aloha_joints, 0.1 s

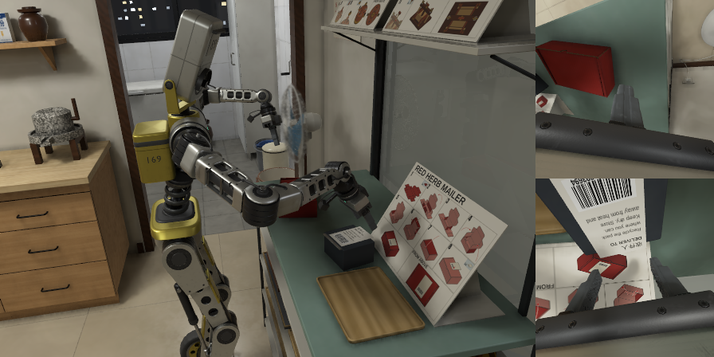R joints 61 60 -66 97 64 -64 27, 547 -310 119, 48 9 -87, -17 99 0, 71. L joints 108 80 -109 106 110 -71 -6, 417 325 191, 14 -39 -91, 50 82 -27, 0. Torso joints 462. Base. Camera 51 -1357 754, 17 90 -39, 98 -21 -6
[1.890, 1.391, -1.910, 1.850, 1.926, -1.236, -0.107, 0.00, 1.065, 1.052, -1.145, 1.694, 1.110, -1.116, 0.466, 0.65, 0.462, 0.000, 0.000, 0.000]

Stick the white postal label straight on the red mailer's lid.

[1.890, 1.390, -1.910, 1.849, 1.926, -1.235, -0.108, 0.00, 1.098, 1.005, -1.152, 1.627, 1.153, -1.194, 0.425, 0.70, 0.462, 0.000, 0.000, 0.000]
